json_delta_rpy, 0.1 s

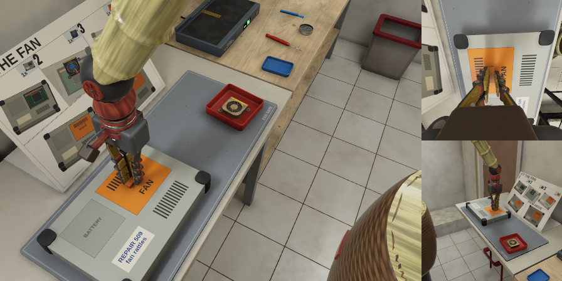R 639 112 69, 0 0 -100, -100 -7 0, 12. Camera 287 381 707, 32 -54 -78, -84 -54 3

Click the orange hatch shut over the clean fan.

{"arm": {"position": {"x": -0.3, "y": 0.0, "z": 0.2}, "grip": 0.18}}
